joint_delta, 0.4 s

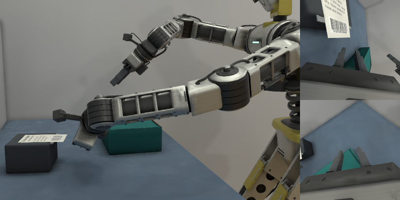R joints 103 19 -104 96 -125 78 93, 574 -60 195, 70 -12 -70, -17 -99 0, 40. L joints 64 39 -67 44 -42 60 -27, 636 230 79, 39 -81 -44, -28 -56 78, 26. Torso joints 377. Base. Camera 431 1190 329, 2 -99 -16, -100 -2 0

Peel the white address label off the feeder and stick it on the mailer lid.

L468540514547539453594505 B500500500
